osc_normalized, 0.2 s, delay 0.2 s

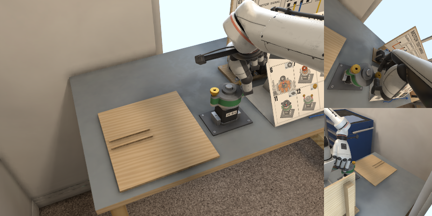R 545 -204 122, -15 -23 -96, 83 -56 0, 14, tips 24 42 155, 25 90 156, 9 64 89, -14 60 80, -32 59 72. Camera 107 315 635, 65 -35 -67, -53 -85 -7

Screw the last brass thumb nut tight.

[0.009, -0.004, 0.000, -0.002, 0.003, 0.292, 0.78, 0.000, 0.000, 0.000, 0.000, 0.007, 0.000, 0.000, -0.013, 0.054, 0.001, -0.017, 0.034, -0.001, -0.013, 0.030]
